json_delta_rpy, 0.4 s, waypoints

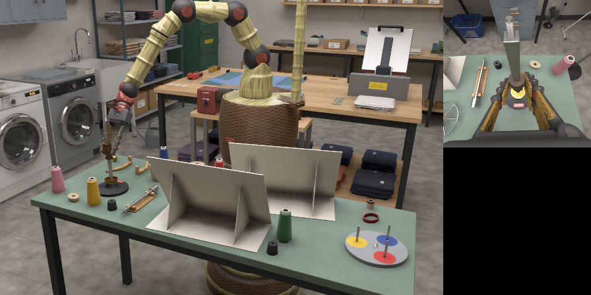R 724 -199 185, 58 27 -77, 41 -91 0, 33. Base. Camera 1533 1287 805, -66 -67 -35, -71 70 1

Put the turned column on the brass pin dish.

{"arm": {"position": {"x": 0.3, "y": -0.7, "z": -66.9}, "rotation": {"roll": -0.2, "pitch": 0.0, "yaw": -0.1}, "grip": 0.18}}
